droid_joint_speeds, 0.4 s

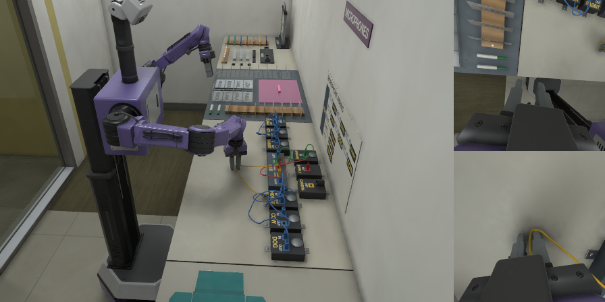R joints 90 13 71 90 -65 -84 -4, 463 14 13, 0 0 -100, 97 25 0, 17. L joints 132 117 83 119 -18 -148 67, 310 490 263, 20 -22 -96, -6 -98 21, 28. Torso joints 724. Base. Camera 505 -1312 951, -5 84 -54, 100 6 0

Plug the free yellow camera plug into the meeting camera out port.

[0.00, 0.09, 0.01, 0.03, -0.01, -0.01, -0.19, 0.82, 0.00, 0.00, 0.00, 0.00, 0.00, 0.00, 0.00, 0.70, 0.000, 0.000, 0.000, 0.000]
